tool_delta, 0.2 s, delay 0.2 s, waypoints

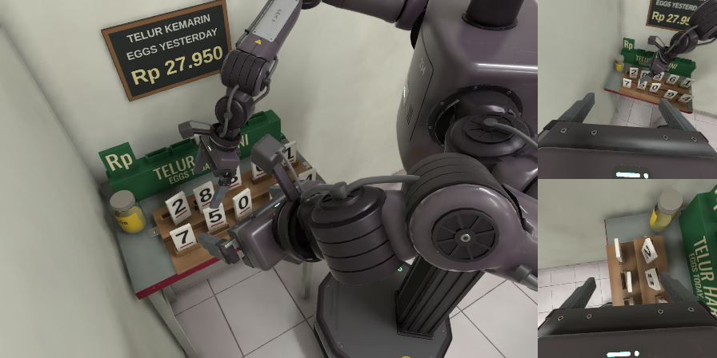R -171 625 547, -41 89 -20, -43 0 90, 110. L -48 388 284, -54 63 56, 74 4 67, 110. Base. Camera 809, -3 74 67, 100 4 0

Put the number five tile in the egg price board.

R477500544501500498442 L500501500500500500500 B500500500
